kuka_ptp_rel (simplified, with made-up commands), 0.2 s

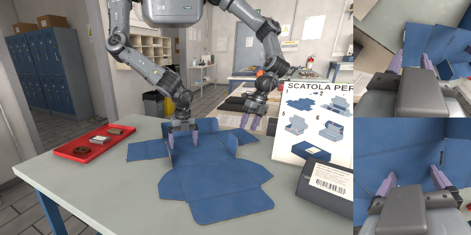R joints 35 10 -70 56 -56 -45 111, 406 -55 15, 0 0 -100, 0 -100 0, 94. L joints 30 46 -67 77 -51 -13 101, 390 263 46, 0 -30 -95, 0 -95 30, 50. Torso joints 645. Base. Camera 1039 -203 377, -92 18 -35, 20 98 -4

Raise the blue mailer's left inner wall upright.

R: PTP_REL {A1 0.00, A2 0.05, A3 0.01, A4 0.07, A5 -0.04, A6 -0.02, A7 0.03}
R: GRIP(93.8)
L: PTP_REL {A1 0.05, A2 -0.68, A3 -0.33, A4 -0.88, A5 0.28, A6 -0.67, A7 -0.27}
